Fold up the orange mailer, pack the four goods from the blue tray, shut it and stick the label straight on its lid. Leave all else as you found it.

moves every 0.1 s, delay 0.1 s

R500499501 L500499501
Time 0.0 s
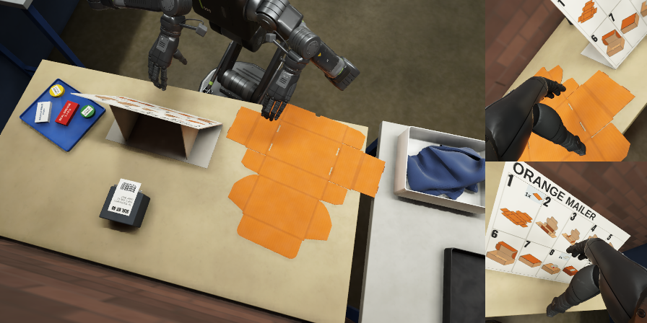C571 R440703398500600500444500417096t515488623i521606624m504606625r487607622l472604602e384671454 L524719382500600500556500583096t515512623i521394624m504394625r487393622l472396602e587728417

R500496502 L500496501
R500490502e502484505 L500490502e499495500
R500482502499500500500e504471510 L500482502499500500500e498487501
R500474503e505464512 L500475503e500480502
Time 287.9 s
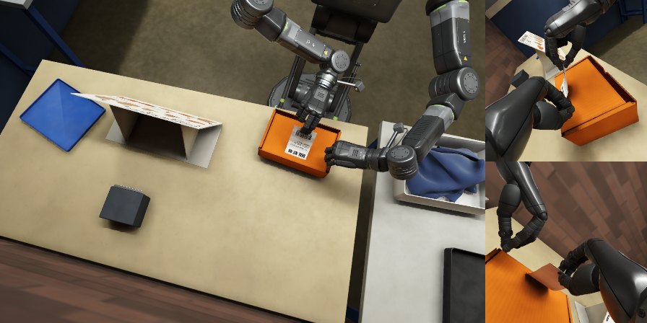C571 R548715354466580452474442423000t514540623i523551625m506551625r490543556l478542551e504655421 L572723336483597518592523468000t516452622i522448626m507450624r487449622l473447609e651685375

R504513512
R503515511
R503516510
R503516509
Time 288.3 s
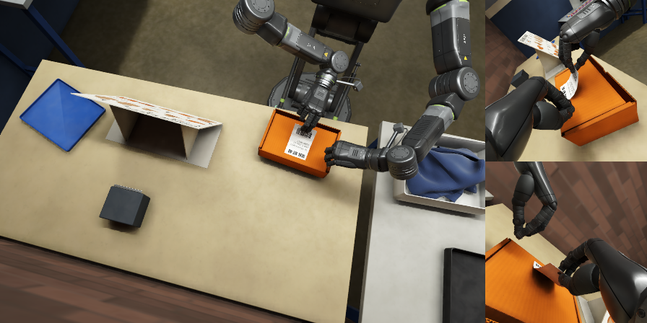C571 R550721358466580452474442423000t514540623i523551625m506551625r490543556l478542551e505660420 L572723336483597518592523468000t516452622i522448626m507450624r487449622l473447609e651685375

R503516508e498520501 L489500505499500498500
R502515507e498521502 L471502513497501494500
R501515507 L458503519496501490500
R501514508 L454502520495501489500
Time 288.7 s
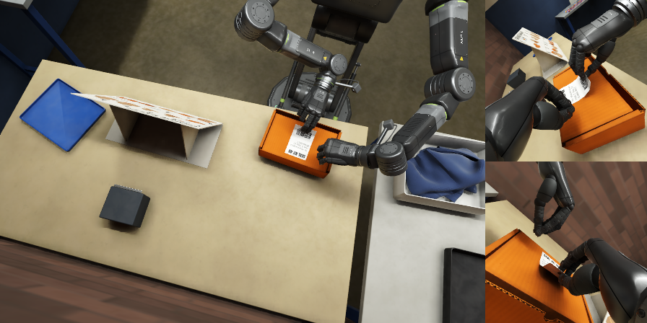C571 R551728361465580452474442423000t515540623i523551625m506551625r490543556l478542551e505668420 L564724339488598516593516466000t516452622i522448626m507450624r487449622l473447609e647684374

R501511507e499515502 L458506519496501490500
R501504504 L464510517496501492500
L477514513497501494500e476497504
L491517508
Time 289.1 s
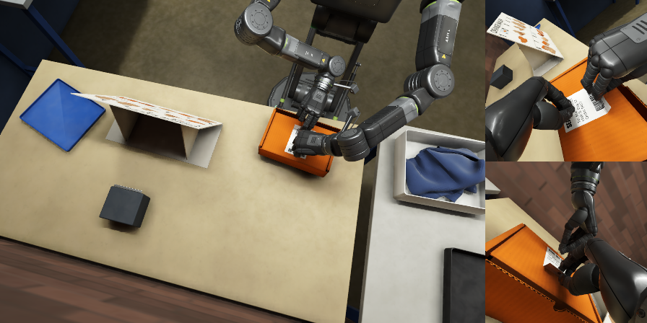C571 R552732363466580452474442423000t515540623i523551625m506551625r490543556l478542551e505673421 L548728346503599510593501464000t516452622i522448626m507450624r487449622l473447609e631682375

L499518504
L501517502
L501511501m498510495
R500500500 Li496524488
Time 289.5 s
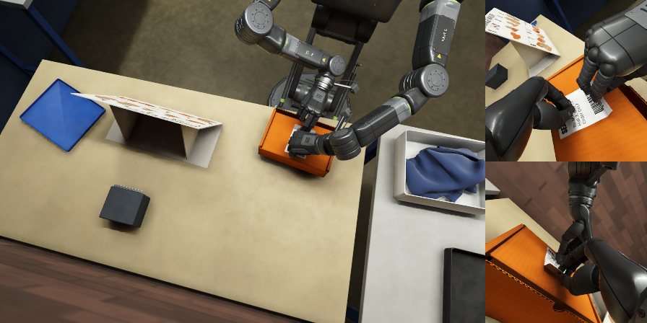C571 R552732363465580452474442423000t514540623i523551625m506551625r490543556l478542551e505673421 L546733347503599510593501464000t515453622i522448626m506451624r488450621l473447609e628683376

L502511499
Lt504481490i497515493m502504498
Lt504484492i497512494m502503499
Lt504484492i496512494
